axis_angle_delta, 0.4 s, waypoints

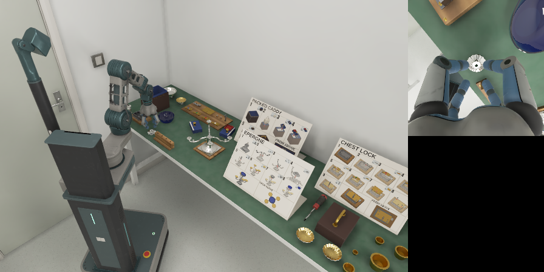R 492 -90 871, 0 0 -100, -36 -93 0, 49, tips 0 -34 157, 34 0 158, 0 34 157, -34 0 158. Base. Camera -1013 -677 2001, 78 12 -62, 15 -99 0

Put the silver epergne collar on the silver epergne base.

position: 0.0 -0.2 -4.9; rotation: 0.23 0.94 -0.27 0.1; gripper: 5.0; thumb: 0.0 -0.1 0.1; index: 0.0 0.0 0.0; middle: 0.0 0.1 0.0; ring: 0.0 0.0 0.0
base: 0.0 0.0 0.0
